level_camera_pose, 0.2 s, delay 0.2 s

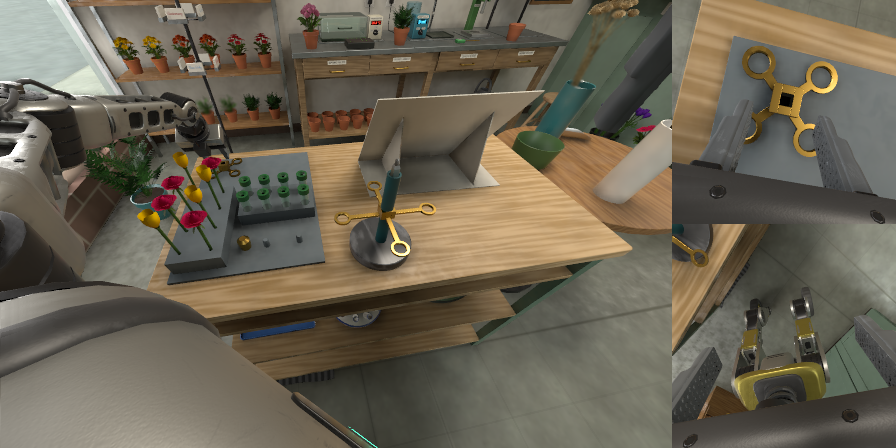R 227 62 122, 0 100 0, 87 0 -50, 110. L -371 409 653, -9 86 50, 98 0 17, 51. Base. Head 30 48. Camera 484, 0 74 67, 100 0 0
R557515281500600500587500450110 L407602413491586550598500517051 B500500500 E500500

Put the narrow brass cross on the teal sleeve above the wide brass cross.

L407604414491586549599500517051
